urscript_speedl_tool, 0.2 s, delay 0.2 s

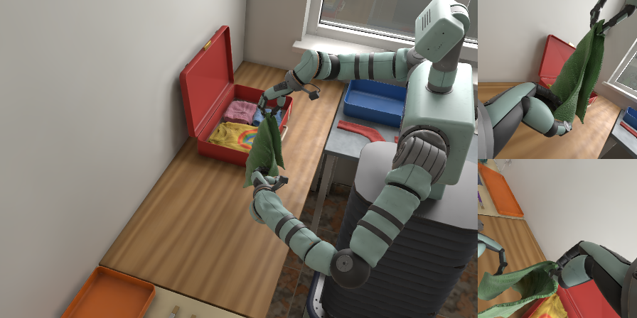R 129 821 1123, -10 100 0, -99 -10 -5, 0, tips 15 38 102, 13 52 105, 3 47 105. L 147 987 1040, 59 38 72, 77 0 -63, 30, tips 12 -18 104, 18 -60 105, 3 -60 106. Base. Camera 1171, 3 67 75, 100 -4 0

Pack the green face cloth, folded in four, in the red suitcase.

speedl(in_tool([0.000, 0.000, 0.000, 0.00, 0.00, 0.00]), a=5) # right
rq_move(255) # right
set_thumb([0.000, 0.000, 0.000]) # right
set_index([0.000, 0.000, 0.000]) # right
set_middle([0.000, 0.000, 0.000]) # right
speedl(in_tool([0.000, 0.001, 0.004, 0.00, 0.00, 0.00]), a=5) # left
rq_move(184) # left
set_thumb([0.003, -0.012, -0.002]) # left
set_index([0.000, 0.010, -0.003]) # left
set_middle([0.000, 0.011, -0.003]) # left
set_base([0.000, 0.000, 0.00])
